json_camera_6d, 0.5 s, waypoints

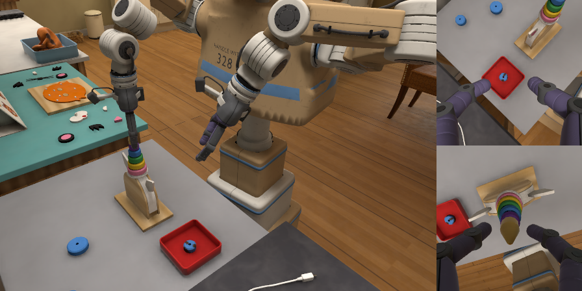R -220 -21 861, -1 83 55, -31 -53 79, 41, tips 0 -29 146, 0 29 146. L -33 4 718, -51 70 51, 8 -55 83, 43, tips 0 30 146, 0 -30 146. Base. Camera 704, 1 -84 -55
{"right": {"position": [-0.220, -0.021, 0.861], "rotation": [-0.952, 0.160, -0.262, -0.306, -0.530, 0.791], "gripper": 0.041, "thumb": [0.000, -0.029, 0.146], "index": [0.000, 0.029, 0.146]}, "left": {"position": [-0.033, 0.004, 0.718], "rotation": [-0.859, -0.462, -0.221, 0.082, -0.550, 0.831], "gripper": 0.043, "thumb": [0.000, 0.030, 0.146], "index": [0.000, -0.030, 0.146]}, "base": [0.000, 0.000, 0.000]}

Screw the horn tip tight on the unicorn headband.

{"right": {"position": [-0.220, -0.021, 0.861], "rotation": [-0.135, 0.546, -0.827, -0.991, -0.082, 0.108], "gripper": 0.041, "thumb": [0.000, -0.030, 0.146], "index": [0.000, 0.029, 0.146]}, "left": {"position": [-0.033, 0.004, 0.718], "rotation": [-0.859, -0.462, -0.221, 0.082, -0.550, 0.831], "gripper": 0.043, "thumb": [0.000, 0.030, 0.146], "index": [0.000, -0.031, 0.146]}, "base": [0.000, 0.000, 0.000]}
